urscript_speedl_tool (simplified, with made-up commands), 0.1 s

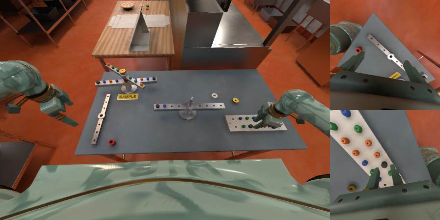R 481 552 246, 0 100 0, -32 1 -95, 31. L -403 430 241, 2 100 1, -52 0 85, 110. Base. Camera 617, 0 86 51, 100 0 0

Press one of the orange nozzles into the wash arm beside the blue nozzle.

right: speedl(in_tool([0.082, -0.037, 0.020, 0.00, 0.00, 0.00]), a=5)
right: rq_move(184)
left: speedl(in_tool([0.000, 0.000, 0.000, 0.00, 0.00, 0.00]), a=5)
left: rq_move(0)
set_base([0.000, 0.000, 0.00])
